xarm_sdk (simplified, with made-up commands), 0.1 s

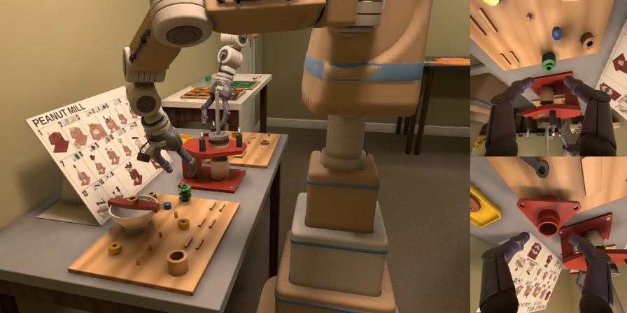R 441 -175 126, 21 37 -91, -87 49 0, 64, tips 0 -40 146, 0 40 146. L 415 190 108, -10 -42 -90, 97 -22 0, 49, tips 0 33 146, 0 -32 147. Base. Camera 64 969 478, 23 -90 -37, -97 -24 -2
right.set_servo_cartesian([440.7, -174.8, 125.5, -180.0, 24.8, -119.7])
right.set_gripper_position(428)
right.move_thumb(0.0, -40.3, 145.6)
right.move_index(0.0, 39.9, 146.1)
left.set_servo_cartesian([414.9, 190.3, 107.6, -179.8, 25.3, 77.1])
left.set_gripper_position(330)
left.move_thumb(0.0, 33.2, 146.2)
left.move_index(0.0, -32.3, 146.5)
base.move(0.0, 0.0, 0.0)

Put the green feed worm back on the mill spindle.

right.set_servo_cartesian([440.6, -175.0, 125.3, -180.0, 24.8, -119.7])
right.set_gripper_position(432)
right.move_thumb(0.0, -40.5, 145.7)
right.move_index(0.0, 40.2, 146.1)
left.set_servo_cartesian([417.3, 193.3, 89.1, -180.2, 25.3, 76.0])
left.set_gripper_position(331)
left.move_thumb(0.0, 33.5, 146.3)
left.move_index(0.0, -32.7, 146.6)
